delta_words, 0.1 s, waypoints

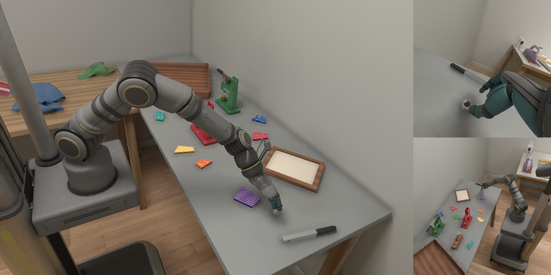R 219 613 533, 41 90 13, 31 0 -95, 21, tips 13 16 105, 13 63 106, 6 36 62. Base. Camera 1473, 2 58 81, 100 -3 0

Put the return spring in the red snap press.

R right 8 down 20 away 4 tipaway 0 open 1t500499500m500500500 B500499500
